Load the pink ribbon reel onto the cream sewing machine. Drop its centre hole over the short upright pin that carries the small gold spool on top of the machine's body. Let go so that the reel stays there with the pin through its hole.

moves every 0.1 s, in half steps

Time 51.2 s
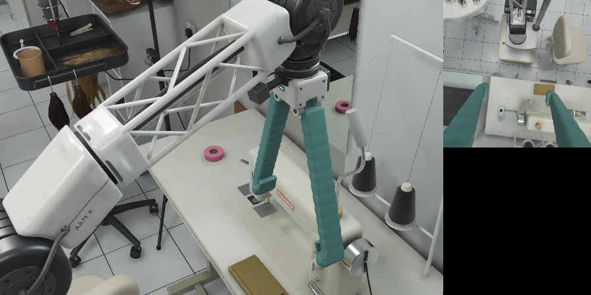C536 R523674433500600500454500589190e426622369

R500500500500500500460
R495506515500500500460
R487514540501500498460
R479520569501498496460
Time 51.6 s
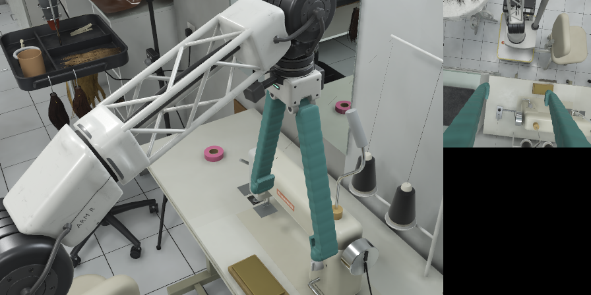C536 R521676439501600500454501589178e426622369

R475522589504498495460
R473524599504498493460
R470522602506498494460
R469518606508496494460
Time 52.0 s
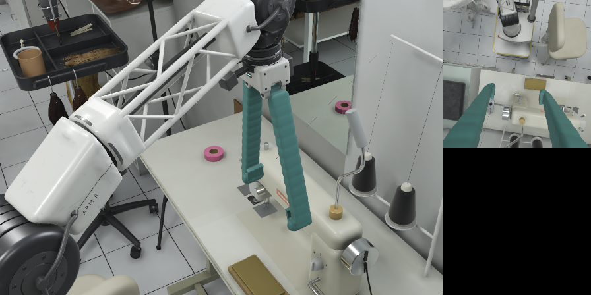C536 R515681460507600500452503588142e426622371

R471516606509496492460
R471514606509496492466
R468512607509496492500
R469512606509498492500
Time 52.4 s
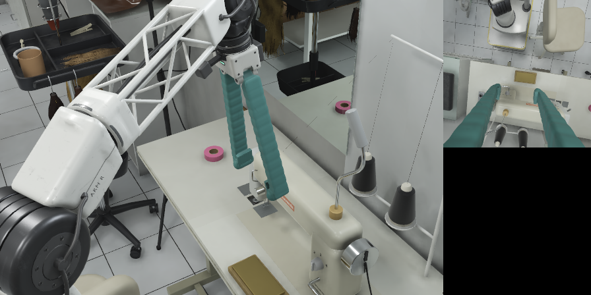C536 R510684480513599503451504587111e428623377

R469512606509498492500
R471514606507496492500
R469514606507496492500
R469516606508496490500
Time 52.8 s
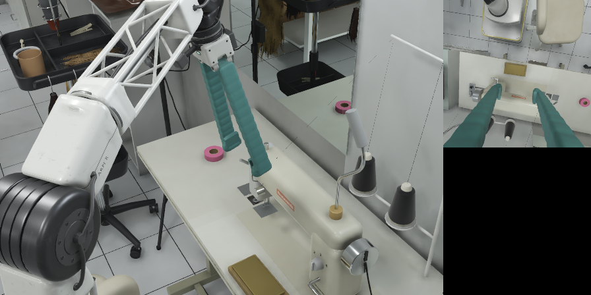C536 R502687506522597506449506586104e430624386

R467516605508496490500
R467518605508496490500
R468522603507498492500
R468524601507498492500
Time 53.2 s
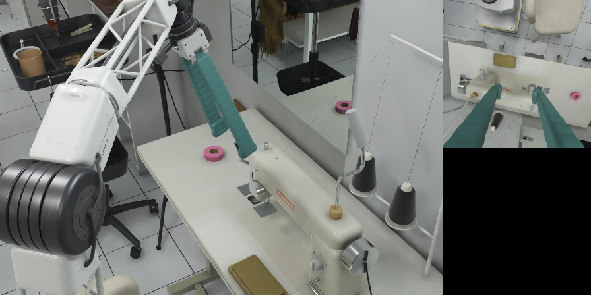C536 R495691528530595509449508585104e430626398

R468528603507496492500
R468528601508496490500
R467532599508498490500
R467536599508498490500
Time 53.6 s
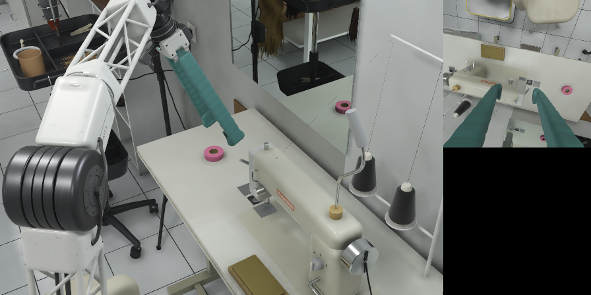C536 R488698550537592512448510585104e429629412

R468538597507498492500
R468540597507498492500
R468544595507498492500
R468548595508496490500
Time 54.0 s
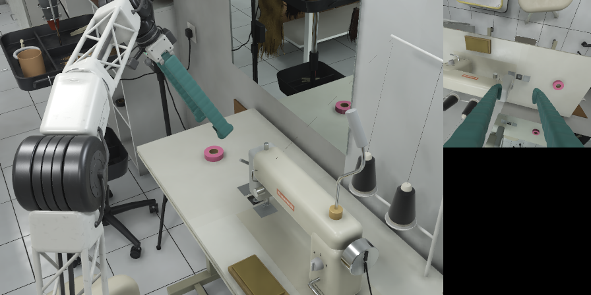C536 R481707571543589515449511585104e426633427

R471550592509496491500
R470554591509498492500
R470556589509498492500
R475560589509498492500
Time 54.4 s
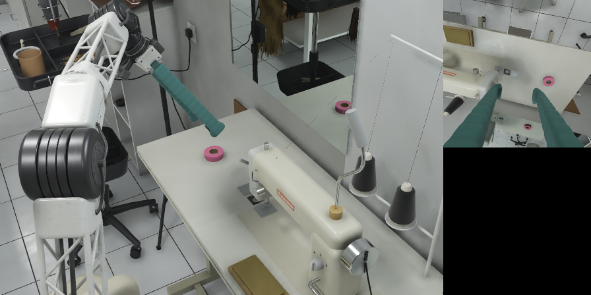C536 R476717588548586518448511585104e422639441

R474560584511498491500
R476566585511498491500
R477568583511498493500
R482570580513498494500
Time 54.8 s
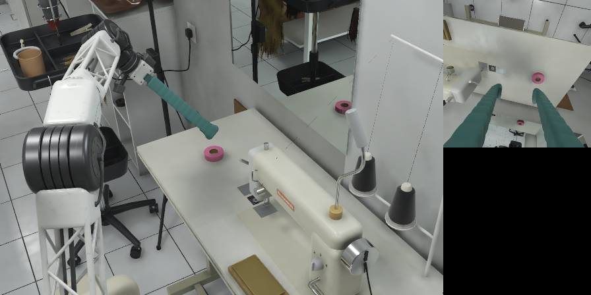C536 R470733609554581524449509586104e418646453

R483572577513498494500
R484578575513498494500
R491584571513498494500
R497582565513498494500
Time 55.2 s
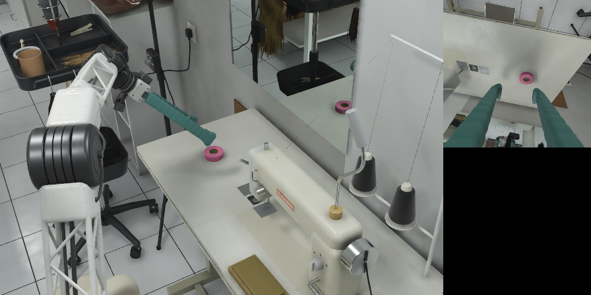C536 R467751625558575530449505586104e414653464

R504582558513500494500
R508574545512500496500
R513558530509498497500
R513532513
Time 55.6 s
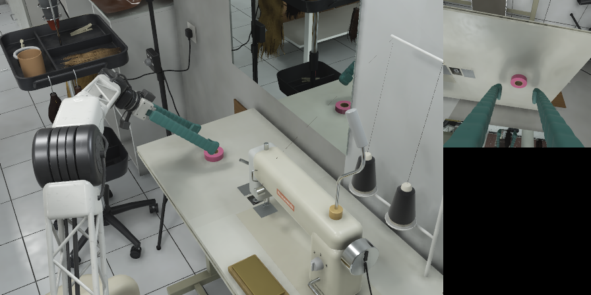C536 R469765633561571535450501586104e413658472

R507514504
hold
hold
hold
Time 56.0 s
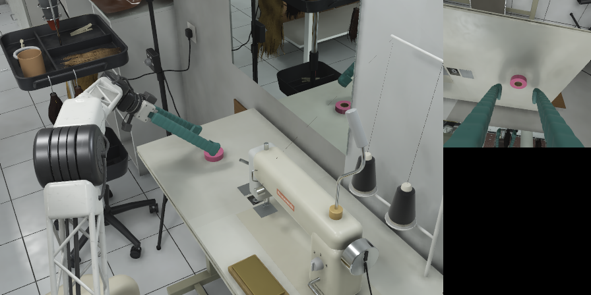C536 R470766634561571536449500586104e414658472

hold
hold
R501498498
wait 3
R509518505
R519538513501500498486
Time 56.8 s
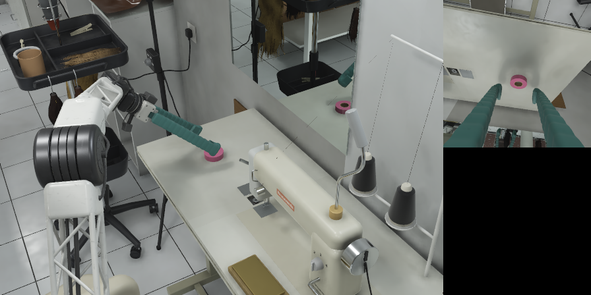C536 R470767634561571536449500586104e414658472

R525554519
R525552519
R523544514
R514532509
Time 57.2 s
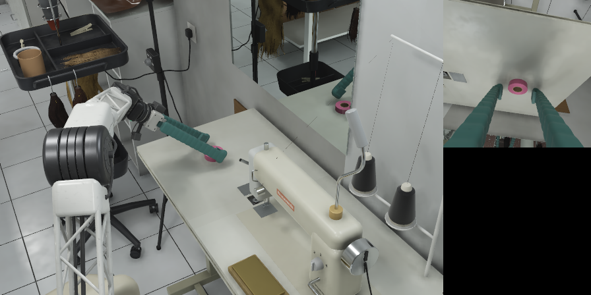C536 R476778638561571535449501586094e416663478

R507514504
hold
R501498498
R499498497500500500468
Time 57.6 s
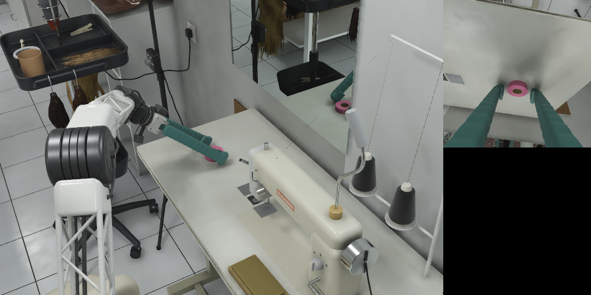C536 R476780638561570536449500586090e416664479

hold
hold
hold
hold
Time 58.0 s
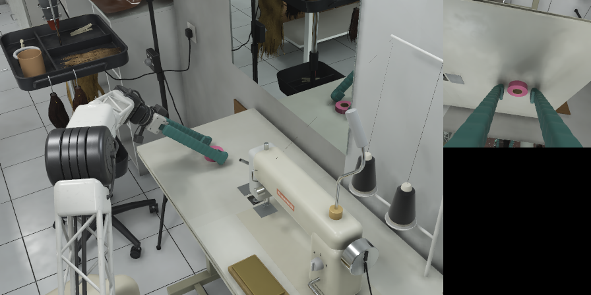C536 R476780638561571536449500586087e416664479

hold
hold
hold
hold
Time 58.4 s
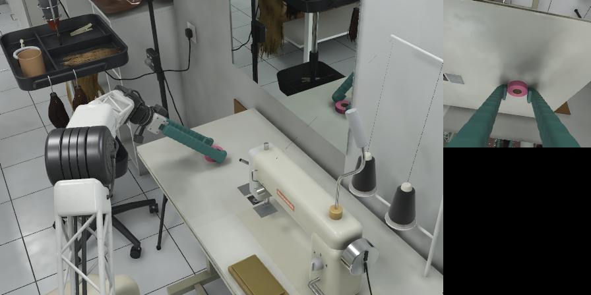C536 R476780638561570536449500586068e416664479

hold
hold
hold
hold
hold
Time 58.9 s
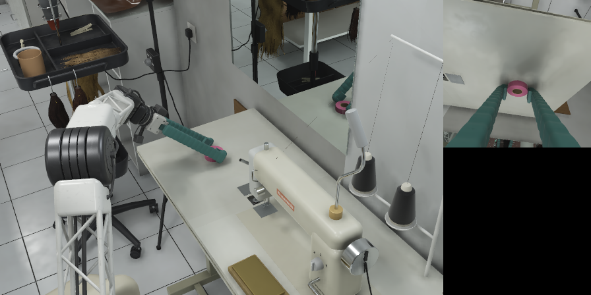C536 R476780638561570536449500586068e416664479

R503476497
R505448491
R509420480498502499500
R515408467497504495500
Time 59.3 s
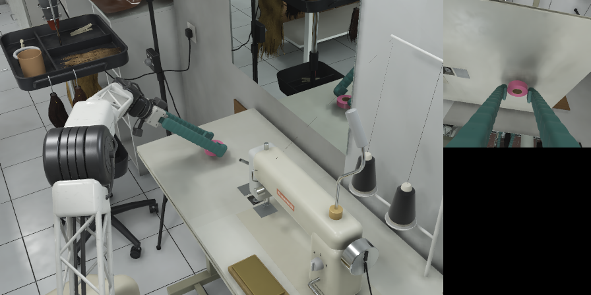C536 R477770636561571535449501586068e417660475

R523402457496504492500
R525402449496504492500
R529406444496506492500
R528406440497506491500
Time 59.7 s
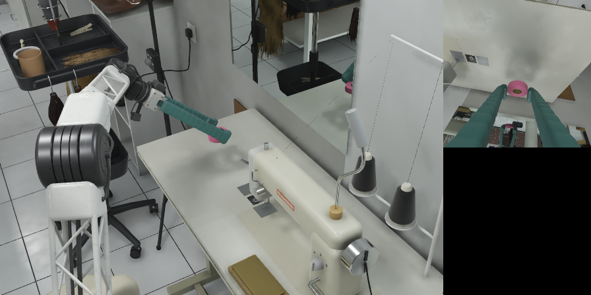C536 R483750626565568532452505587068e417653465

R531410439495506490500
R532412435494506492500
R535416434494508492500
R535416432494508492500
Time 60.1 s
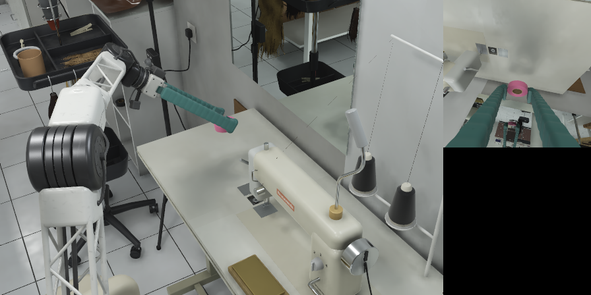C536 R489731612570565528455510589068e418646455

R535418432494508492500
R536418430496506492500
R539420427496506492500
R540422425494506492500
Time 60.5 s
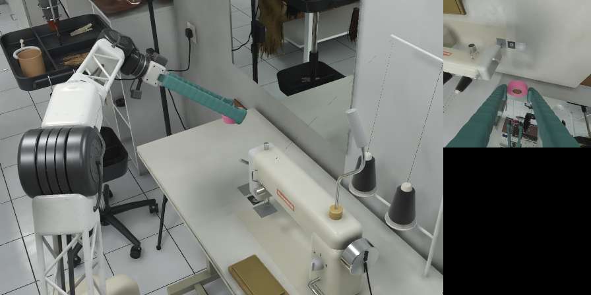C536 R496715599574563524458514590068e420640443

R539424427494508492500
R538426424496508492500
R541428423496508494500
R541428421496508494500
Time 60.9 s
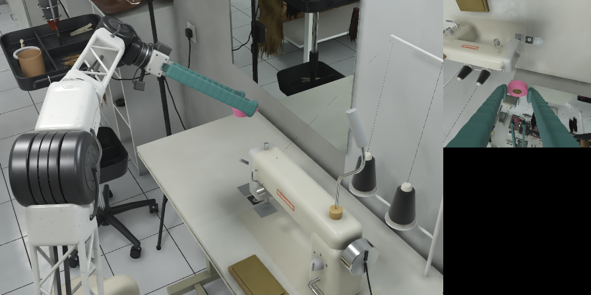C536 R505697581578560519463519591068e421635432

R543430422494508494500
R541430421494508492500
R542434419496508492500
R542434417496508494500
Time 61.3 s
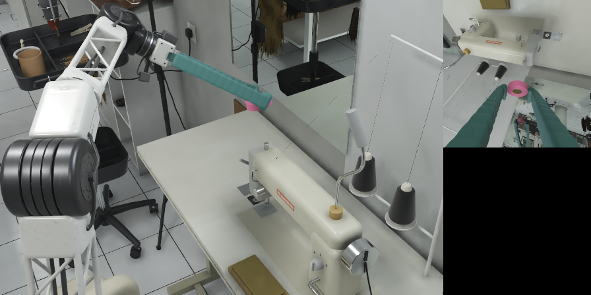C536 R513684566581557514468523592068e423631421

R543434415496508494500
R542436417496508494500
R541438417496508494500
R543440415496508494500
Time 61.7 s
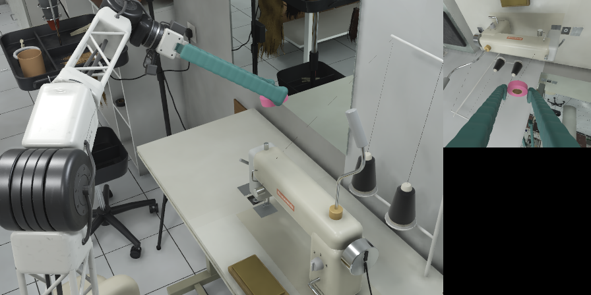C536 R523669546583555508473527593068e424628409

R543438415496510492500
R543438415494510492500
R544440413494510492500
R542442413496508494500
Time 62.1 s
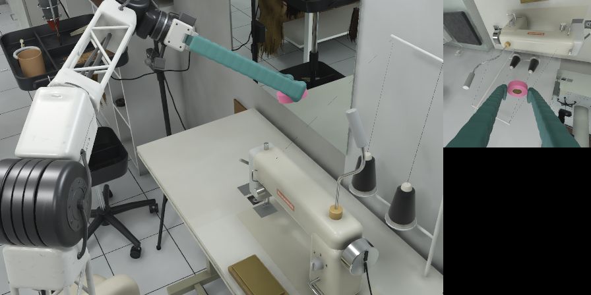C536 R533656527586551502480530593068e425626400

R542442413496508494500
R544440413496510492500
R544442413494510492500
R544444413494508492500
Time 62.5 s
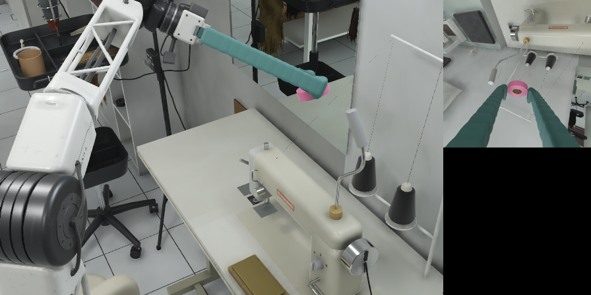C536 R542643508588548496486534593068e425624390

R543448415496508492500
R539452420496508492500
R532464437496508494500
R526476454497506495500
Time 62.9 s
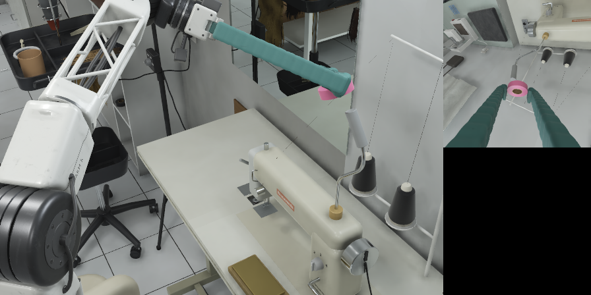C536 R549634493589545491491536593068e425623382

R515488475
R503496491499502497500
hold
hold
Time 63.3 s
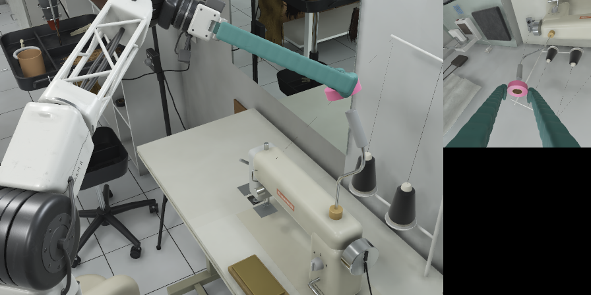C536 R552632488590543489494537593068e425623381

hold
hold
R506512496
R511524493
